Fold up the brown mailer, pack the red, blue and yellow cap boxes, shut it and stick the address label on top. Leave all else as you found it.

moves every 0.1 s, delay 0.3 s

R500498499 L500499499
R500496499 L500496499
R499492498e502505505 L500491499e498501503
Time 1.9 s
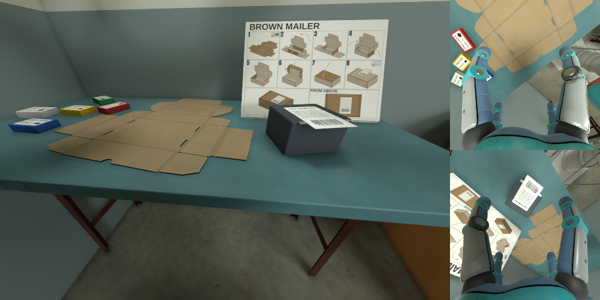C532 R542465330500600500400500506126t500427623i572500623m500572623r428500623e594424281 L436469331500600500600500494126t500573623i573500623m500427623r427500623e387427280 E504532

R499485498e503505508 L500485498e497499505
R500480499e502499507 L500481498e498493504
R500476499e499494506 L500476499e500488503
R500471499e497491505 L500471499e501486503
R500473499e497489503 L500473499e501486503
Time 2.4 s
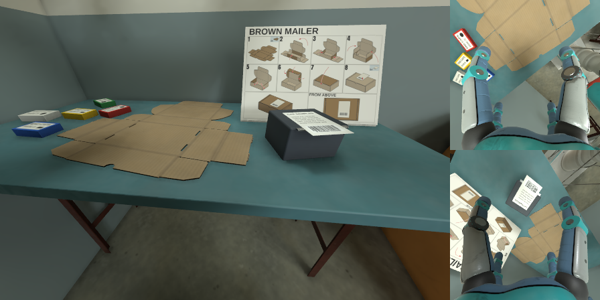C532 R542464330500600500400500506126t500427623i572500623m500572623r428500623e594431284 L436469331500600500600500494126t500573623i573500623m500427623r427500623e386433281 E504532

R500479499e499488502 L500479499e500486502
R500479499e499487502 L500478499e500485501
R499477499e498486502 L500477499e501484501
R499478499e498487502 L500478499e500484501
R500477499e499486502 L500478499e500484501
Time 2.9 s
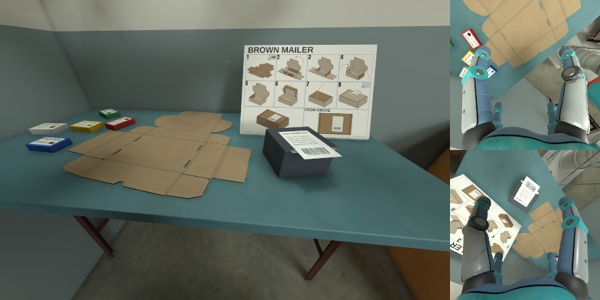C532 R542463330500600500400500506126t500427623i572500623m500572623r428500623e593436286 L436468331500600500600500494126t500573623i573500623m500427623r427500623e387435283 E504532

R500477499e499486502 L500477499e501483502
R500478499e498486502 L500477499e501484502
R500479499e499486502 L500479499e500484502
R500477499e498487502 L500478499e501484502
R500478499e498487502 L500478499e501485502
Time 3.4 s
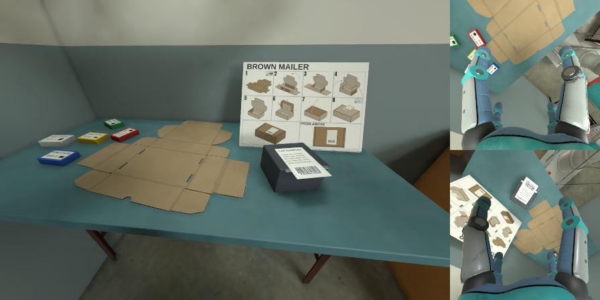C532 R542464330500600500400500506126t500427623i572500623m500572623r428500623e592440287 L436468332500600500600500494126t500573623i573500623m500427623r427500623e387438284 E504532

R500483499e500486501 L500482499e500488502
R500489499e502488500 L500488499e499492503
Le499499502
R500497499
hold
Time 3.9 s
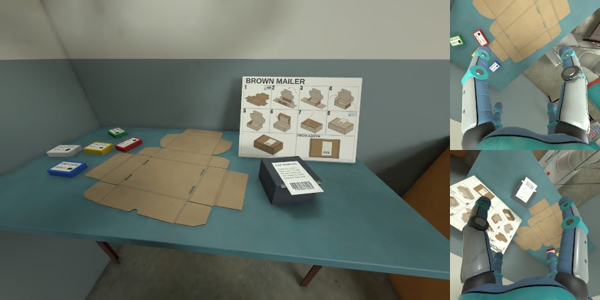C532 R542466330500600500400500506126t500427623i572500623m500572623r428500623e591444288 L436470332500600500600500494126t500573623i573500623m500427623r427500623e387443286 E504532

hold
hold
E501502
E510518
E524543
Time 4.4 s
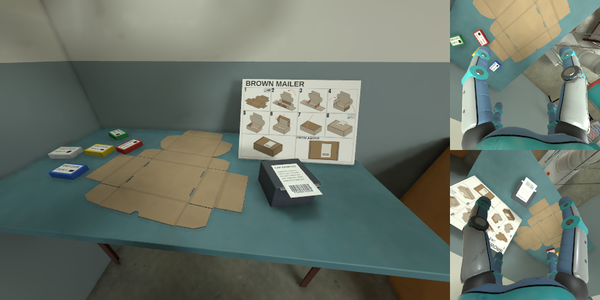C532 R542466330500600499400500506126t500427623i572500623m500572623r428500623e591444288 L436470332500600500600500494126t500573623i573500623m500427623r427500623e387443286 E504532

E536564
E537567
E527548
hold
hold
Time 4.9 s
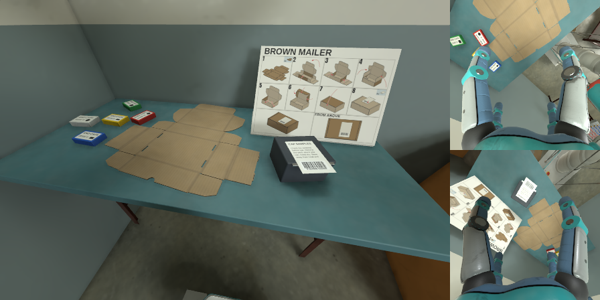C546 R556461326500600499402500520126t500427623i572500623m500572623r428500623e599439277 L451465343500600500598500480126t500573623i573500623m500427623r427500623e397438304 E512547

hold
hold
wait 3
B495500501
B486500504
B475500508
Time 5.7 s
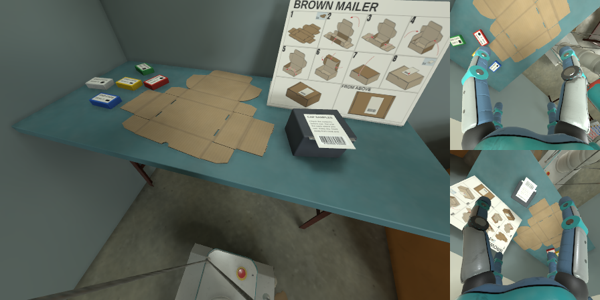C550 R559460325500600499403500524126t500427623i572500623m500572623r428500623e600438275 L454464346500600500597500477126t500573623i573500623m500427623r427500623e399437309 E514550

B465500512
B457500515
B449500519
B442500521
R499498498 B438500523
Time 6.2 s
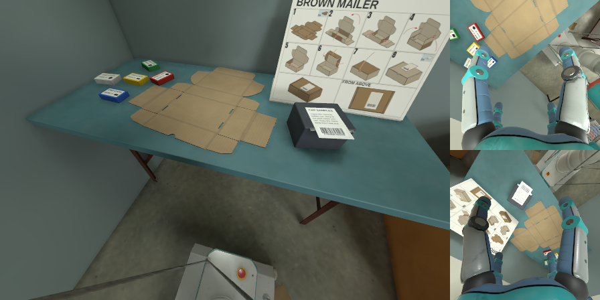C550 R559460325500600499403500524126t500427623i572500623m500572623r428500623e600438275 L454464345500600500597500477126t500573623i573500623m500427623r427500623e399437308 E514550

R499498497 B435501525
B435501526
L500499500 B436500530
B439500532
B444501529
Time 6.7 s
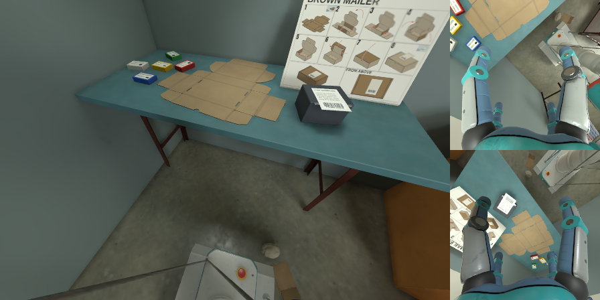C550 R559460325500600499403500524126t500427623i572500623m500572623r428500623e600438275 L454464345500600500597500477126t500573623i573500623m500427623r427500623e399437308 E514550

B450501530
R500499500 B459501530
B468501528
B479501526
B490502522
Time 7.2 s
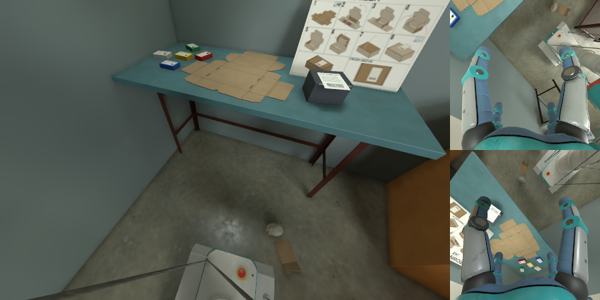C550 R559460325500600500403500524126t500427623i572500623m500572623r428500623e599438274 L454464345500600500597500477126t500573623i573500623m500427623r427500623e398437307 E514550

B502502518
R501500503 B513503519
B526503522
B538504523
B547504527
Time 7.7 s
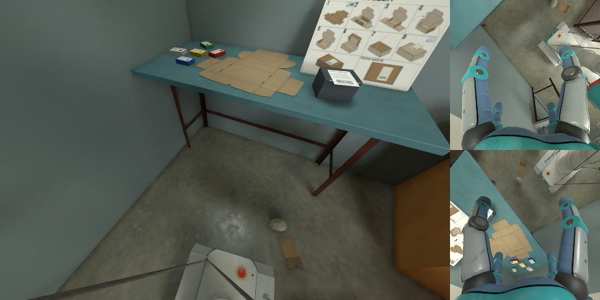C550 R559460325500600500403500524126t500427623i572500623m500572623r428500623e600438276 L454464345500600500597500477126t500573623i573500623m500427623r427500623e399437309 E514550

B554504535
B560505541
B563507543
B564508541
R499499500 B562509536
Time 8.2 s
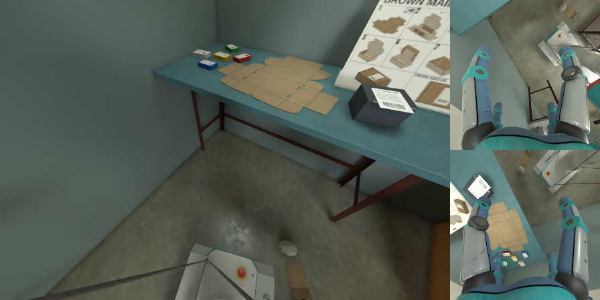C550 R559460325500600500403500524126t500427623i572500623m500572623r428500623e600438281 L454464345500600500597500477126t500573623i573500623m500427623r427500623e398437310 E514550

B558510530
B552511522
B544512513
R500498496 L500498497 B534513504
B522514494
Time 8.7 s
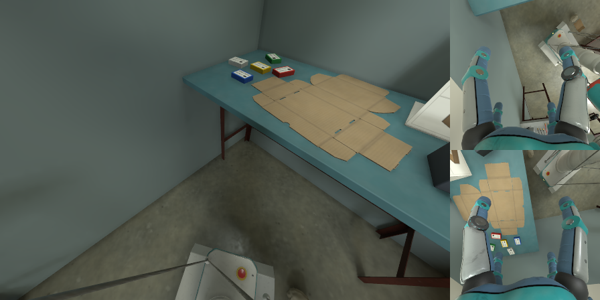C550 R559460325500600499403500524126t500427623i572500623m500572623r428500623e600438279 L454465346500600500597500477126t500573623i573500623m500427623r427500623e398437309 E514550

R500497496 B511515482
B505515473
B503514472
B504513468
L500499501 B505512457
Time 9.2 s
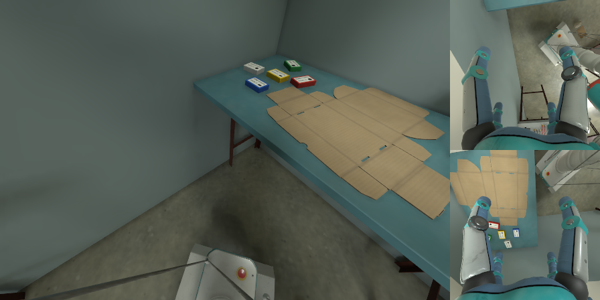C550 R559460325500600499403500524126t500427623i572500623m500572623r428500623e600438275 L455464345500600500597500477126t500573623i573500623m500427623r427500623e399437309 E514550

R501499499 B506511445
L502499499500501500500 B507509437
L501499500 B508507430
B509505424
R501499500 B510502421
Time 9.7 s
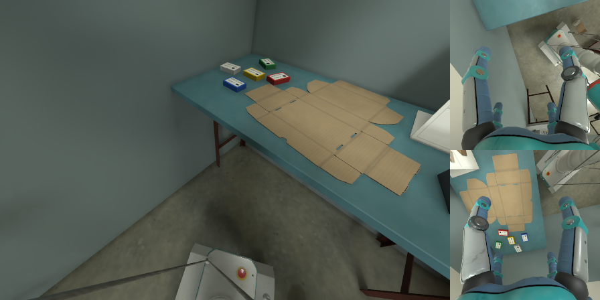C550 R560460325500600500403500524126t500427623i572500623m500572623r428500623e602438273 L455464346500600500597500477126t500573623i573500623m500427623r427500623e401437312 E514550

L501499500 B510500420
L501499500 B510497423
B509495429
B508492437
B508489447
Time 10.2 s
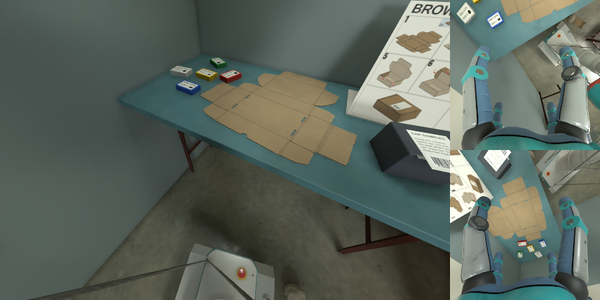C550 R560460325500600500403500524126t500427623i572500623m500572623r428500623e602438273 L455464346500600500597500476126t500573623i573500623m500427623r427500623e402437312 E514550

B507487459
B505485473
B503483483
R497497497 L497498496 B501482491
hold
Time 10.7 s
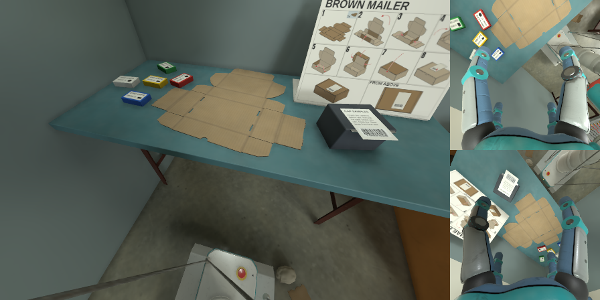C550 R560460325500600499403500524126t500427623i572500623m500572623r428500623e601438274 L455464346500600500597500476126t500573623i573500623m500427623r427500623e400437310 E514550

hold
hold
hold
R500499499
hold
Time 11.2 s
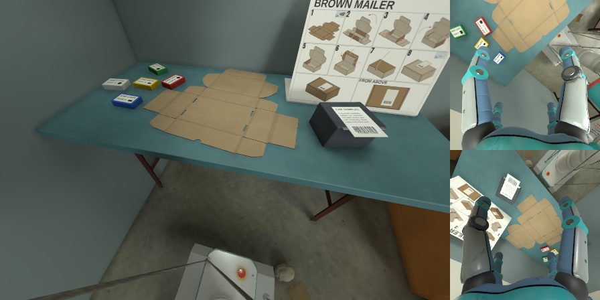C550 R559460325500600500403500524126t500427623i572500623m500572623r428500623e600438275 L455464345500600500597500476126t500573623i573500623m500427623r427500623e399437309 E514550

hold
hold
hold
hold
B500500501 E503492
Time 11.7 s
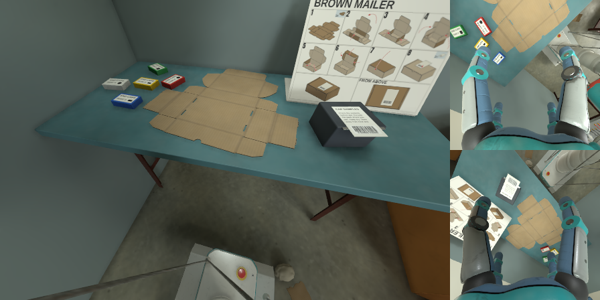C550 R559460325500600499403500524126t500427623i572500623m500572623r428500623e600438275 L455465345500600500597500476126t500573623i573500623m500427623r427500623e399437308 E514550

E512471
E522448
E526439
E521451
hold
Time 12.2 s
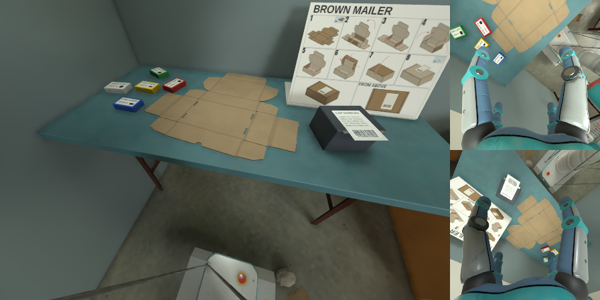C546 R562461322500600500404500526126t500427623i572500623m500572623r428500623e602439271 L458466346500600500596500474126t500573623i573500623m500427623r427500623e401438311 E516546

R499498499
hold
hold
hold
hold
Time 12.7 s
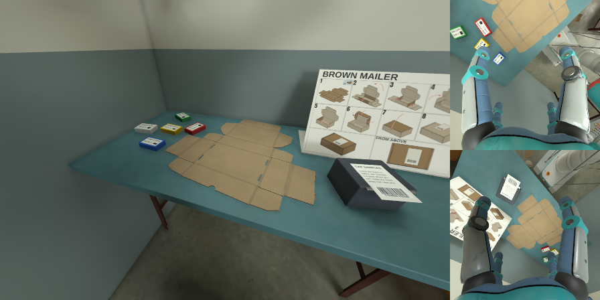C534 R569465315500600499406500534126t500427623i572500623m500572623r428500623e604443260 L468469347500600500594500465126t500573623i573500623m500427623r427500623e408442316 E521535

R499516506504500499500t500502500i499500500m500499500r501500500e505500497 L489516500495496490500e475506492
R498534514508499497500t500510500i490500500m500490500r510500500e508501494 L478535502490492479500e452518485
R496547520510499496500t500512500i488500500m500488500r512500500e508511498 L473542504486489471500e445529479
R496555523512499495500t500510499i489500499m500489499r511500499e507523502 L478539506485488466500e451533477
R498560525514499495500t500507499i490500499m500490499r510500499 L488527511485487464500e462533479
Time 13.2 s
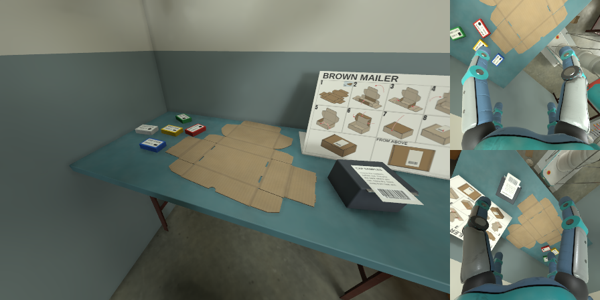C534 R569471317501600503406500535126t500429623i571500623m500571623r429500623e606443259 L465475347510599495595489469126t500573623i573500623m500427623r427500623e398446313 E521535

R498559525514499496500t500506500i489500500m500489500r511500500e503535505 L497513514486486464500
R497559525513499496500t500505500i488500500m500488500r512500500e500539506 L505500518487486463500
R497559525513499495500t500506500i495500500m500495500r505500500e496536506 L511489523489485463500e494511496
R497558525514499495500t500507500i495500500m500495500r505500500 L516479528490484463500
R498559524514499495500t500508500i496500500m500496500r504500500e495520503 L519472531490483463500e505543504
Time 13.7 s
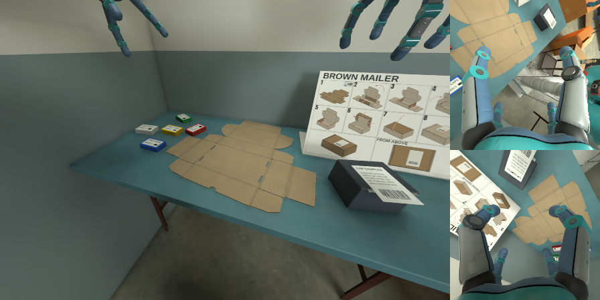C534 R568506333511595529406501533093t500445623i551500623m500551623r449500623e608460262 L460489353576563482564424505126t500573623i573500623m500427623r427500623e380463303 E521535

R497559525514499495500t500499500i495500500m500495500r505500500e487537505 L521468534490483463500
R496558526513499495500t500507500i482500498m500482498r518500498e482547505 L521468537489481465500
R497559525513499496500t500503500i499500500m500499500r501500500 L529467540489480466500
R498557524514499496500t500504500 L537471543487478467500
R498550521512500496500 L548480545483477470500
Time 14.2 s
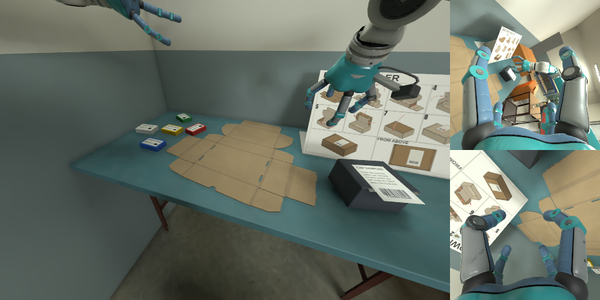C534 R567539348519583552405502531076t500452623i541500623m500541623r459500623e601479265 L472473373600498507495405531126t500573623i573500623m500427623r427500623e384479306 E521535

R499539517509500496500 L559489545480477474500
R500521509505500498500 L565502545475477479500
R500505502 L562516543471479485500
L542534539467482491500
L518551535463485497500
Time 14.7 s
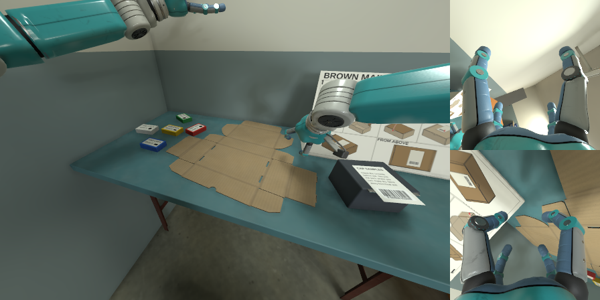C534 R566562358523571566405503530075t500456623i544500623m500544623r456500623e588497266 L495464397577461550438433541126t500573623i573500623m500427623r427500623e417502314 E521535

R500498499 L494565528461488503500e507490504
L476571518461491507500e486485507
L464574506461494510500e473482507
L458573496461497511500e472483506
L455571484461498511500e475488503
